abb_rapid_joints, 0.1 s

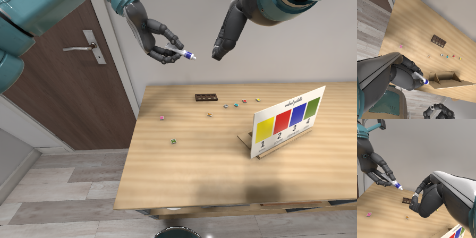R joints 131 33 -73 121 -111 97 -76, 519 -64 1105, 32 30 -90, 94 -23 25, 1, tips 18 35 107, 18 57 108, 6 45 63. L joints 122 25 -76 68 124 -90 125, 579 26 1089, -22 -93 -30, -16 -27 95, 6, tips 14 -34 125, 24 -55 126, 6 -55 125. Torso joints 151. Base. Head 3 47. Camera 221 4 1201, 68 3 -73, 5 -100 0
T_ROB_R: MoveAbsJ [131.3,32.6,-72.6,120.9,-111.3,96.8,-76.1], vmax, fine, tool0;
T_ROB_R: g_MoveTo 0.6;
T_ROB_R: Set_thumb [17.9,35.1,106.6];
T_ROB_R: Set_index [18.4,56.9,108.1];
T_ROB_R: Set_middle [6.3,44.5,62.8];
T_ROB_L: MoveAbsJ [122.1,25.1,-76.2,67.8,123.6,-90.2,125.4], vmax, fine, tool0;
T_ROB_L: g_MoveTo 6.2;
T_ROB_L: Set_thumb [14.5,-33.8,124.6];
T_ROB_L: Set_index [24.4,-54.9,125.6];
T_ROB_L: Set_middle [6.0,-55.0,125.4];
Set_torso [150.6];
Set_base [0.0,0.0,0.0];
Set_head [2.9,47.0];

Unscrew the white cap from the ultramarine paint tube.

T_ROB_R: g_MoveTo 0.0;
T_ROB_R: Set_thumb [19.2,49.8,99.3];
T_ROB_R: Set_index [22.4,40.9,96.2];
T_ROB_R: Set_middle [6.3,44.6,62.8];
T_ROB_L: MoveAbsJ [121.7,24.3,-77.5,69.3,116.6,-86.1,119.5], vmax, fine, tool0;
T_ROB_L: g_MoveTo 0.0;
T_ROB_L: Set_thumb [14.9,-37.7,123.8];
T_ROB_L: Set_index [23.9,-53.4,125.3];
T_ROB_L: Set_middle [6.0,-53.8,124.9];
Set_base [0.0,-0.1,0.0];
